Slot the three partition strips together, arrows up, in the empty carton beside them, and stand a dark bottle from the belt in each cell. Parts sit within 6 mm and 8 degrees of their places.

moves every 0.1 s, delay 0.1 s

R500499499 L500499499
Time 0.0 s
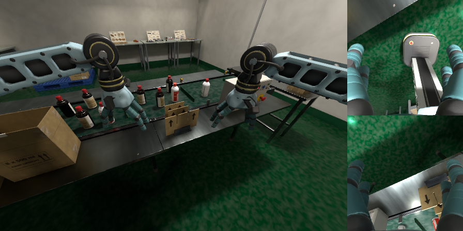C540 R553574330500600500400500509112t519434631i519566631m481566631r481434631e603530273 L458569324500600500600500491112t519566631i519434631m481434631r481566631e397526280 E505539

R500498499 L500498499
R500493499e499494501 L500493499e501494501
R500487499e499487501 L500487499e501487501
R500479498e499480501 L500479498e501479501
R500473498e499476501 L500473498e501475501
R500468498e498473501 L500468498e502473501
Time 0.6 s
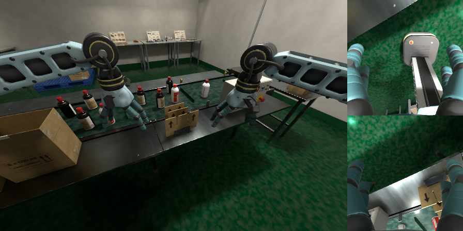C540 R553573330500600500400500509112t519434631i519566631m481566631r481434631e603529273 L458568324500600500600500491112t519566631i519434631m481434631r481566631e397525280 E505539

R500469499e498473501 L500469499e502473501
R500472499e499474501 L500472499e501474501
R500474499e499474501 L500474499e501474501
R500474499e499474501 L500474499e501474501
R500475499e499475501 L500475499e501475501
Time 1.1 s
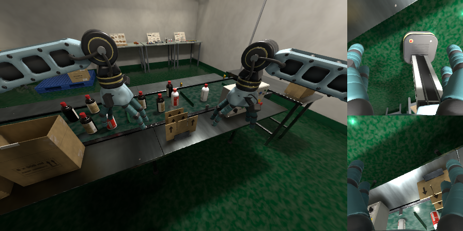C540 R553572330500600500400500509112t519434631i519566631m481566631r481434631e603529273 L458567324500600500600500491112t519566631i519434631m481434631r481566631e397524280 E505539

R500475499e499476501 L500475499e501475501
R500475499e499476501 L500475499e501476501
R500475499e499476501 L500475499e501476501
R500475499e499476501 L500476499e501476501
R500476499e499476501 L500476498e501476501
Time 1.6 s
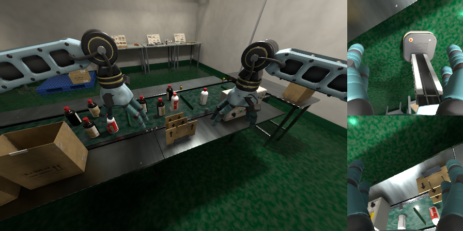C540 R553572330500600500400500509112t519434631i519566631m481566631r481434631e603529273 L458567324500600500600500491112t519566631i519434631m481434631r481566631e397524280 E505539

R500476499e500477501 L500476498e500476501
R500476498e500476501 L500475498e500475501
R500477498e500476501 L500477499e500475501
R500482498e500478501 L500482499e500478502
R500489499 L500489499
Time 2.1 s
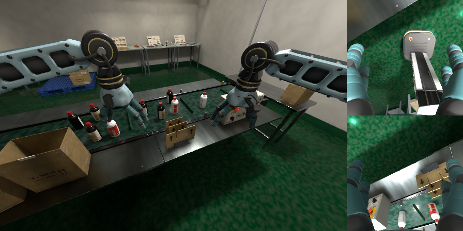C540 R553572330500600500400500509112t519434631i519566631m481566631r481434631e603530273 L458567324500600500600500491112t519566631i519434631m481434631r481566631e397526280 E505539

hold
hold
L500499499
hold
hold
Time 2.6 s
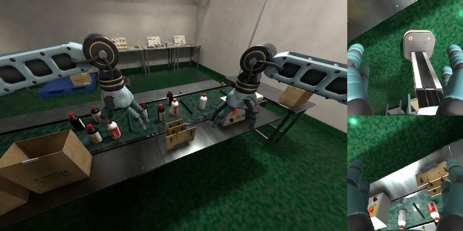C540 R553574330500600500400500509112t519434631i519566631m481566631r481434631e603530273 L458569324500600500600500491112t519566631i519434631m481434631r481566631e397526280 E505539

R501501498500496500500t500508500i500492500m500492500r500508500 L495502500t500492500i500508500m500508500r500492500
R501504499500490500500t500512500i500488500m500488500r500512500 L489505503t500488500i500512500m500512500r500488500
R502509500500481500500t500511500i500489500m500489500r500511500 L478512507t500488500i500512500m500512500r500488500
R502513502500472500500t500511499i500489499m500489499r500511499 L467517512t500489500i500511500m500511500r500489500
R503518503501461500500t500511500i500489500m500489500r500511500 L454524517t500489500i500511500m500511500r500489500
R503522503501452500500t500511500i500489500m500489500r500511500 L444529520t500489500i500511500m500511500r500489500
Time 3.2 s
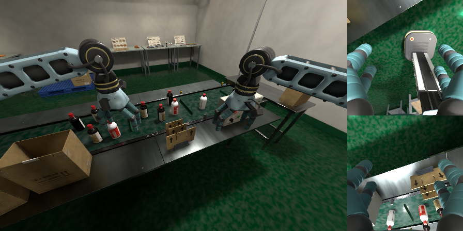C540 R554577331500600500401500484086t519449631i519552631m481552631r481448631e604533274 L450573327500600500600500491087t519551631i519448631m481448631r481552631e391532278 E505539

R504525503501446500500t500512500i500488500m500488500r500512500 L439532522t500489500i500511500m500511500r500489500e480521485
R505527503500444500500t500512500i500489500m500489500r500511500 L438533522t500489500i500511500m500511500r500489500
R505527504500442500500t500512500i500489500m500489500r500511500 L444529519t500489500i500511500m500511500r500489500
R505527504500442500500t500512500i500488500m500488500r500512500e502514503 L453525516t500495500i500511500m500511500r500489500
R506527504500443500500t500505500i500489500m500489500r500511500e501512503 L466518511t500495500i500505500m500505500r500495500
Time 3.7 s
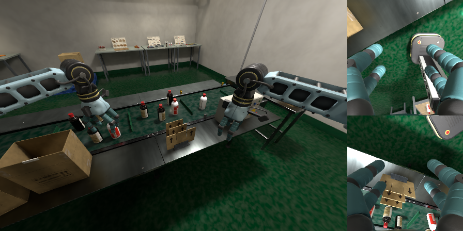C540 R556588333500600500438500422056t519466631i519537631m481537631r481463631e606539274 L427586336501600499600499491057t519535631i519462632m481462632r481538631e385539273 E505539

R506526503501445500500t500505500i500495500m500495500r500505500e501512503 L478511508i500505500m500505500r500495500
R505523502501451500500t500501500e501511502 L489505504t500492498i500509498m500509498r500491498
R504519502501459500500t500507499i500492498m500492498r500508498e501508501 Lt500499499i500502499m500502499r500498499
R503513501500470500500t500501500i500498500m500498500r500502500e500505501 L499500499
R502508500500480500500t500506499i500490498m500490498r500510498e500504501 Lt500502501
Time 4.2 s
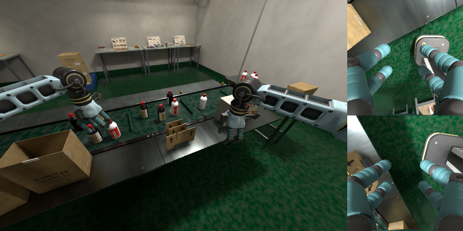C540 R558599335500600500516500401035t519475631i519526631m481526631r481474631e607544275 L417591340500600500600500491040t519528630i519472631m481472631r481528630e383542271 E505539

R501504499t500498500i500501500m500501500r500499500 Lt500501501r500501501
hold
R501500499
hold
hold
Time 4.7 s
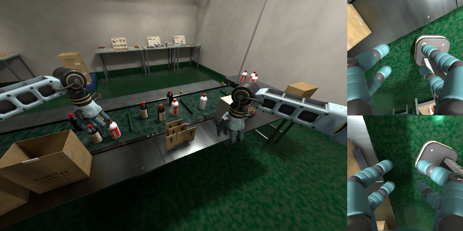C540 R558601335500600500528500404036t519474631i519526631m481526631r481474631e607545275 L417591340500600500600500491044t519530631i519470631m481470631r481530631e383542271 E505539

hold
hold
R500499498 L501498498
hold
R501499498
R501499498 L501499498
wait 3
B502501501
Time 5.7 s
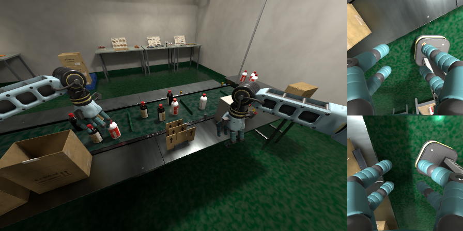C540 R558601335500600500528500404036t519474631i519526631m481526631r481474631e607545275 L417591340500600500600500491044t519530631i519470631m481470631r481530631e383542271 E505539

B508503502
B517506505
R499501502500499500500 B525509507
B533512510
B540515512
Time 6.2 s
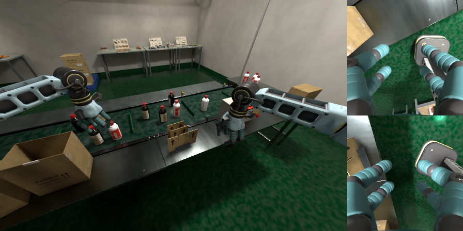C539 R558601336500600500529500404036t519474631i519526631m481526631r481474631e605545279 L417591340500600500600500491044t519530631i519470631m481470631r481530631e382542274 E505539

B546517513
B549518514
B551519515
B552519516
B552519515
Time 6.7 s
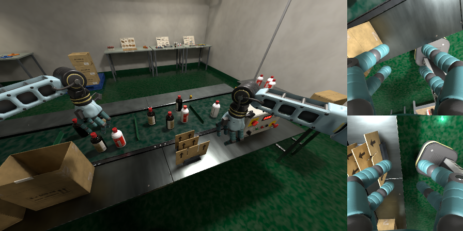C540 R558601335500600500529500404036t519474631i519526631m481526631r481474631e606545279 L417591340500600500600500491044t519530631i519470631m481470631r481530631e382542273 E505539

B549518515
R501499498 B545517513
B540515512
B534512510
B526509508
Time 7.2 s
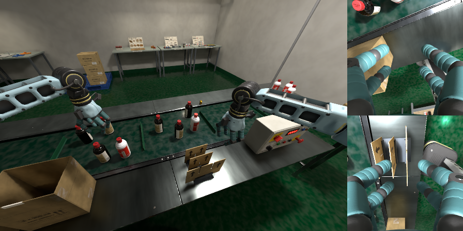C540 R558601334500600500529500404036t519474631i519526631m481526631r481474631e607545276 L417591339500600500600500491044t519530631i519470631m481470631r481530631e383542271 E505539

B517506505
B508503502
hold
hold
hold
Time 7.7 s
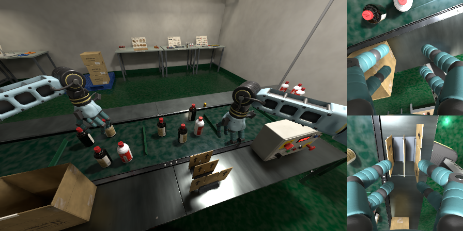C540 R558601334500600500529500404036t519474631i519526631m481526631r481474631e607545274 L417591339500600500600500491044t519530631i519470631m481470631r481530631e383542270 E505539

hold
hold
hold
hold
hold
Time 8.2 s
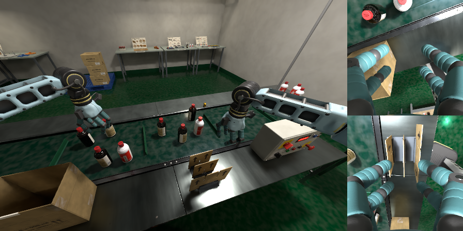C540 R558601335500600500529500404036t519474631i519526631m481526631r481474631e607545275 L417591340500600500600500491044t519530631i519470631m481470631r481530631e383542270 E505539

E504504
E523520
E551543
E572562
E573563
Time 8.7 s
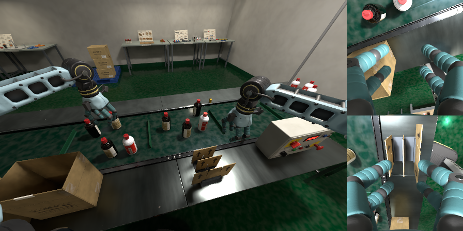C546 R571599328500600500517500401036t519474631i519526631m481526631r481474631e612543263 L431589350500600500598500479044t519530631i519470631m481470631r481530631e389540286 E512545

E552545
hold
hold
hold
hold
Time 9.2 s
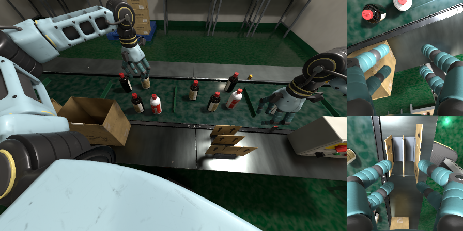C557 R591595312500600500495500400036t519474631i519526631m481526631r481474631e617539240 L460585364500600500591500458044t519530631i519470631m481470631r481530631e404536311 E525556

hold
hold
R498505499
R496512499
R492525500
R489536501
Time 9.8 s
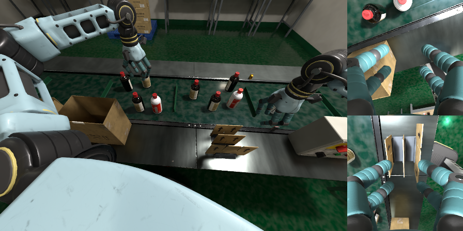C557 R590599312500600500495500400036t519474631i519526631m481526631r481474631e616541240 L460585365500600500591500458044t519530631i519470631m481470631r481530631e405536312 E525556

R486547502
R483554501
R482558501
R481559501
R483555501
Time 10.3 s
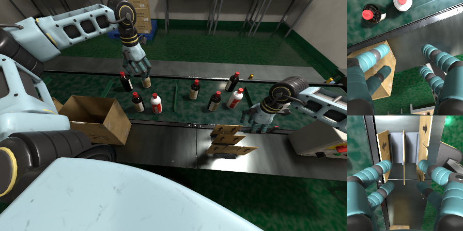C557 R583622314500600499495499400036t519474631i519526631m481526631r481474631e614550246 L460585365500600500591500458044t519530631i519470631m481470631r481530631e405536312 E525556

R485549501
R489537500e492514511
R492525500
R496512499
R498505499
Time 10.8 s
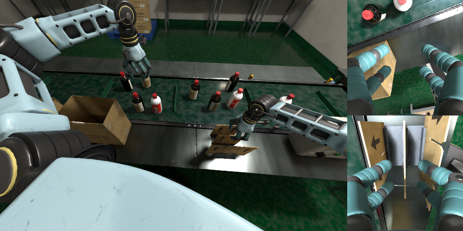C557 R578637314500600500495500400036t519474631i519526631m481526631r481474631e611555250 L460585365500600500591500458044t519530631i519470631m481470631r481530631e405536311 E525556

hold
hold
hold
R500503499t500504500i500496500m500496500r500504500
R500507499
R501513499t500504500
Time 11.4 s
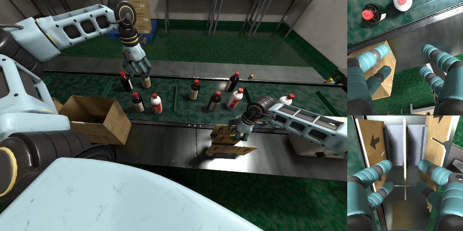C557 R578638315500600500495500400033t519476631i519525631m481525631r481475631e611556250 L460585365500600500591500458044t519530631i519470631m481470631r481530631e405536312 E525556

R501517499t500504500i500496500m500496500r500504500
R501518499t500504500i500496500m500496500r500504500
R501516499t500504500
Rt500504500i500496500m500496500r500504500
R500504499t500504500i500496500m500496500r500504500
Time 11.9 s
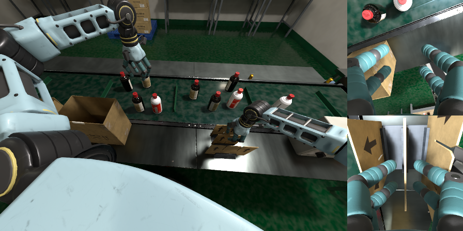C557 R578645315500600500495500400022t519481631i519520631m481520631r481480631e610559251 L460585365500600500591500458044t519530631i519470631m481470631r481530631e405536311 E525556

Rt500504500
Rt500504500i500496500m500496500r500504500
Rt500504500i500496500m500496500r500504500
Rt500504500
Rt500504500i500496500m500496500r500504500
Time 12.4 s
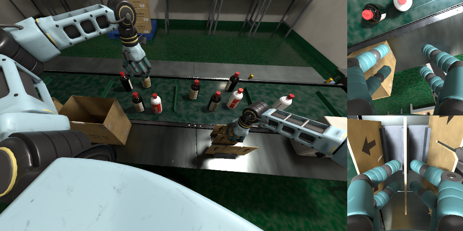C557 R578646315500600500495500400011t519487631i519514631m481514631r481486631e610560251 L460585365500600500591500458044t519530631i519470631m481470631r481530631e405536312 E525556

Rt500504500i500496500m500496500r500504500
R501499499t500504500
R501496499t500504500i500496500m500496500r500504500
R501490499t500504500i500496500m500496500r500504500
R500483498t500499500i500501500m500499500
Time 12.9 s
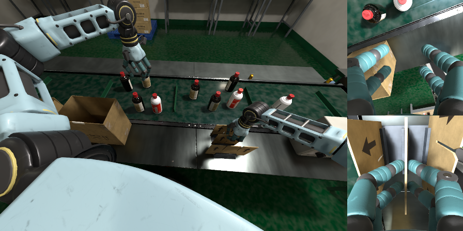C557 R578645315500600500495500400001t519493631i519510631m481510631r481491631e610559251 L460585365500600500591500458044t519530631i519470631m481470631r481530631e405536311 E525556

R500472499m500501500r500504500
R500462499t500505498i500494498m500495498r500504498
R500451499t500511495i500485493m500485493r500513493
R500443498t500516492i500477488m500477488r500520488
R499437498499499500500t500516492i500476487m500477487r500521487
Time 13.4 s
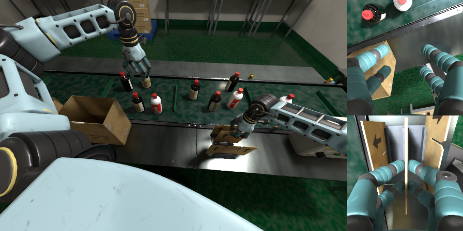C557 R578630315500600501495501400000t519494631i519509631m481508631r481494630e612552248 L460585365500600500591500458044t519530631i519470631m481470631r481530631e405536311 E525556

R499435497499496500500t500515492e503472494
R497442495499488500500e501475496
R495454492499478500500e500480497
R492470488499464500500r500520488
R489483484499453500500
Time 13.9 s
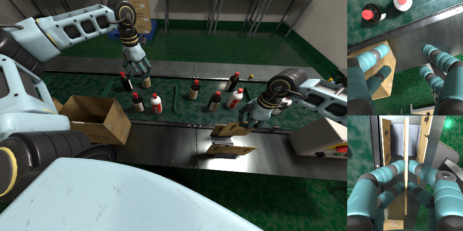C557 R577608313500600500507500400000t519495630i519508630m481508630r481494630e614544246 L460585365500600500591500458044t519530631i519470631m481470631r481530631e405536312 E525556

R487493481499445500500
R487497480499442500500
R486499479499440500500
R486500480499441500500e502499496
R488502481499447499500
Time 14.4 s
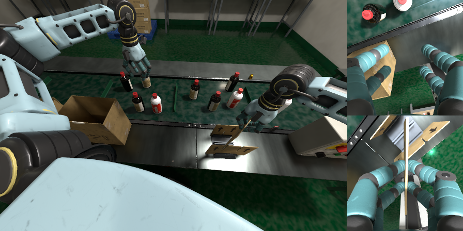C557 R572603306501600500576499435000t519495630i519508631m481508630r481494630e615543243 L460585365500600500591500458044t519530631i519470631m481470631r481530631e405536312 E525556

R490503484499455499500
R493503488500468500500
R495503493500480500500
R498502496500490500500
hold
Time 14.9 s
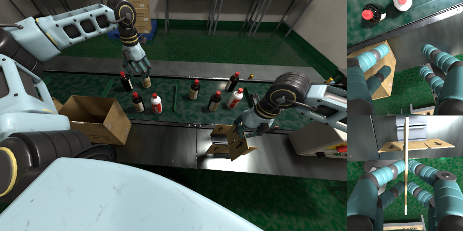C557 R568604300502600500600498492000t519495630i519508631m481508630r481494630e616543242 L460585365500600500591500458044t519530631i519470631m481470631r481530631e405536312 E525556

hold
hold
hold
hold
R500501499
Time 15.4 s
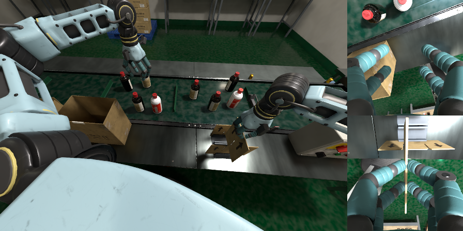C557 R567605300502600500600497495000t519495630i519508631m481508630r481494630e616543242 L460585365500600500591500458044t519530631i519470631m481470631r481530631e405536312 E525556

R500502500
R500505500
R499508500501499499500
R499513500
R500519500
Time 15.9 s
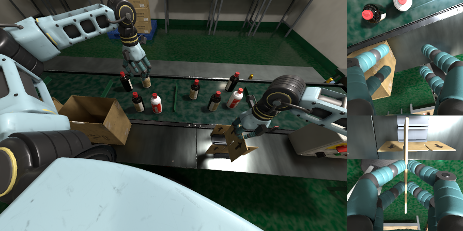C557 R567608301503600500600497496000t519495630i519508631m481508630r481494630e616544243 L460585365500600500591500458044t519530631i519470631m481470631r481530631e405536312 E525556

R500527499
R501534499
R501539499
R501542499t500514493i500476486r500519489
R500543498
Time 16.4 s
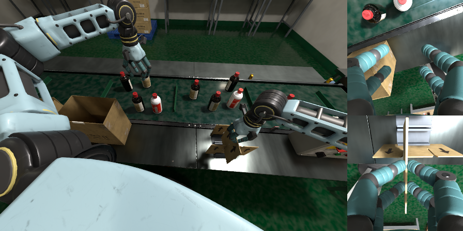C557 R567622301503600500600497496000t519495630i519508630m481508630r481494630e615550245 L460585365500600500591500458044t519530631i519470631m481470631r481530631e405536312 E525556

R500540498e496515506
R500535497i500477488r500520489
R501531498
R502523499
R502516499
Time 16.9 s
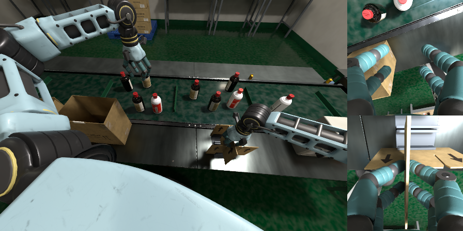C557 R567635302504600501600496496000t519495630i519508631m481507630r481494630e614555247 L460585365500600500591500458044t519530631i519470631m481470631r481530631e405536312 E525556

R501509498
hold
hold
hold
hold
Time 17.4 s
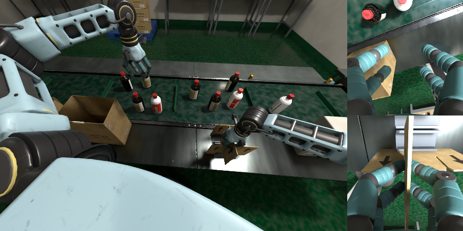C557 R567637301503600501600497496000t519495630i519508631m481507630r481494630e614556247 L460585365500600500591500458044t519530631i519470631m481470631r481530631e405536312 E525556

Rt500511495i500482491m500483492r500516492
Rt500504499i500494498m500494498r500505498
Rt500499500i500501500m500501500r500499500
Rt500497500i500503500m500503500r500497500
Rt500495500i500505500m500505500r500495500
Rt500481500i500517499m500518500r500482500
Rt500481500i500516500r500482501
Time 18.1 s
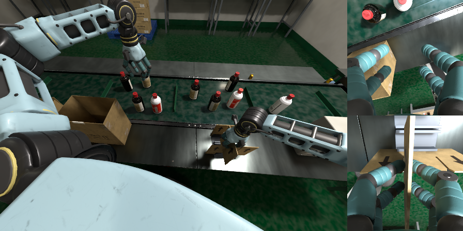C557 R567638301503600501600497496006t519491631i519513631m481512631r481490630e613556246 L460585365500600500591500458044t519530631i519470631m481470631r481530631e405536312 E525556

Rt500486500i500511500m500512500r500486501
hold
Rr500498500
hold
hold
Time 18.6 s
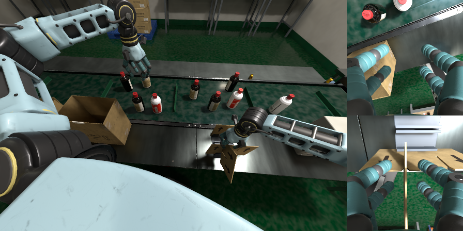C557 R567637301503600501600497496036t519474631i519526631m481526631r481474631e614556247 L460585365500600500591500458044t519530631i519470631m481470631r481530631e405536312 E525556

R500499499
R500496499
R500491499500501500500
R502486502500505500500
R503482506500511500500
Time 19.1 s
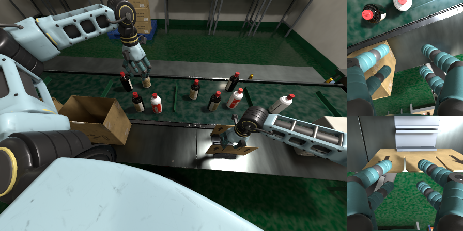C557 R567636301503600501600497496036t519474631i519526631m481526631r481474631e614556246 L460585365500600500591500458044t519530631i519470631m481470631r481530631e405536312 E525556

R506482512500521500500
R508484518500530501500
R510490524500540501500
R513495528500546501500
R514498531500550501500
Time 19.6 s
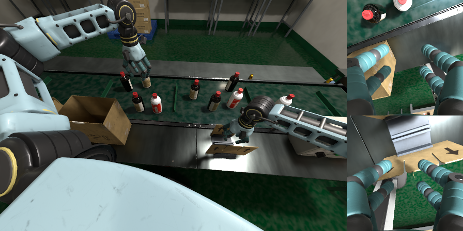C557 R570629309502600499590497456036t519474631i519526631m481526631r481474631e612554249 L460585365500600500591500458044t519530631i519470631m481470631r481530631e405536312 E525556

R514499532501552501500e488503516
R514500532501552500500e487502516
R513501531501551500500e486503516
R512505528502547500500e486506516
R511510524502541500500
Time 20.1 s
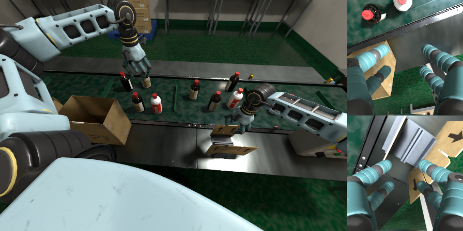C557 R576630323500600498533498406036t519474631i519526631m481526631r481474631e606556256 L460585365500600500591500458044t519530631i519470631m481470631r481530631e405536311 E525556

R509515518502531500500
R507518513501522500500
R504518506501512500500
R502515502501506499500
R500509499
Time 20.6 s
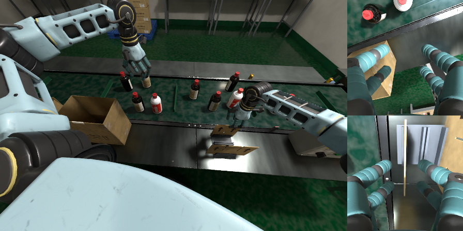C557 R579636330499600499495499400036t519474631i519526631m481526631r481474631e602560259 L460585364500600500591500458044t519530631i519470631m481470631r481530631e405536311 E525556

R500504498
hold
hold
R500503499t500504500i500495500m500495500r500505500
R500506499
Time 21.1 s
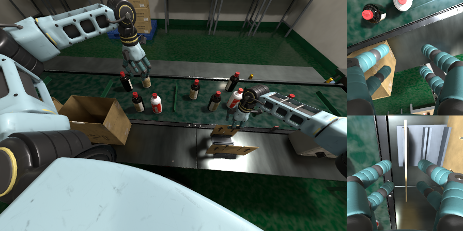C557 R579638330500600500494500400036t519474631i519526631m481526631r481474631e602560260 L460585364500600500591500458044t519530631i519470631m481470631r481530631e405536311 E525556

R500512499t500504500i500495500r500505500
R500515498t500504500i500495500m500496500r500505500
R500517498501499500500t500504500i500495500m500496500r500505500
R500515498t500504500i500495500m500496500r500505500
R500510499t500504500i500495500m500496500r500505500
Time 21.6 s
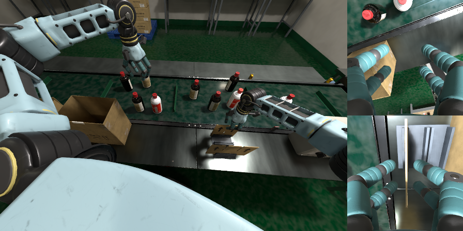C557 R579643330500600500495500400023t519480631i519519631m481520631r481481631e601563260 L460585364500600500591500458044t519530631i519470631m481470631r481530631e405536311 E525556

Rt500504500i500495500m500496500r500505500
Rt500504500i500495500m500496500r500505500
Rt500504500i500495500m500496500r500505500
Rt500504500i500495500m500496500r500505500
Rt500504500i500495500m500496500r500505500
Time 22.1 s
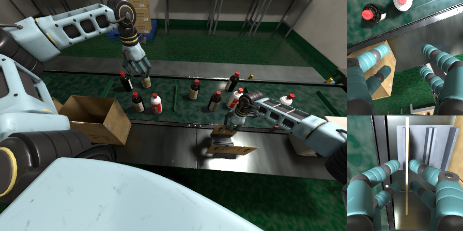C557 R579646330500600500495500400009t519487631i519511631m481514631r481489631e600564260 L460585364500600500591500458044t519530631i519470631m481470631r481530631e405536311 E525556

Rt500504500i500495500m500501500r500505500
Rt500504500i500495500r500505500
R501499498t500504501i500500499r500500499
R501497498t500504500i500500499m500501500r500500499
R501492498t500502499i500493497m500496499r500506497
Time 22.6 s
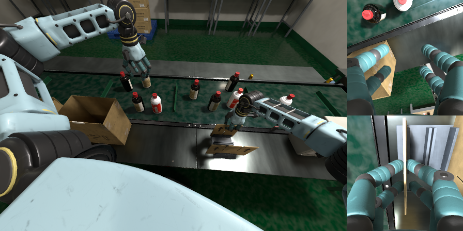C557 R579646330500600500495500400001t519492631i519509632m481514631r481492631e601564260 L460585365500600500591500458044t519530631i519470631m481470631r481530631e405536311 E525556

R500485499t500506496i500483493m500487495r500515494
R500475499t500511493i500474487m500479490r500523488
R500465499t500513493i500473485m500480490r500523487
R500453499
R500444499i500475486m500483491
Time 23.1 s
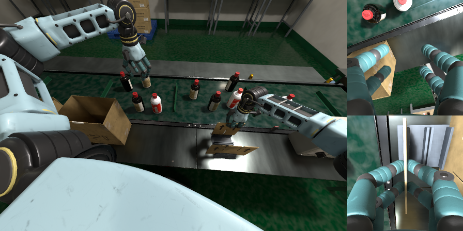C557 R579638330500600501495501400000t519494630i519507631m481508629r481494630e602561259 L460585364500600500591500458044t519530631i519470631m481470631r481530631e405536311 E525556

R500437498
R500433498
R501433497499498500500
R502436495499494500500
R503447488499484500500
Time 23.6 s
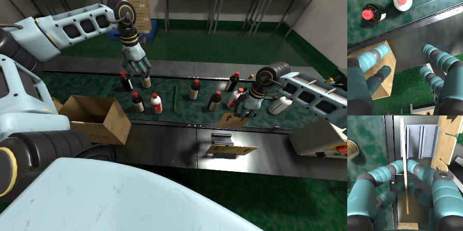C557 R579609330500600501496501400000t519494630i519507631m481508629r481495630e606547257 L460585364500600500591500458044t519530631i519470631m481470631r481530631e405536311 E525556

R505459481499474500500
R508475472499461500500e514488481
R509487465499451500500
R511495460498444500500
R511498458498441500500
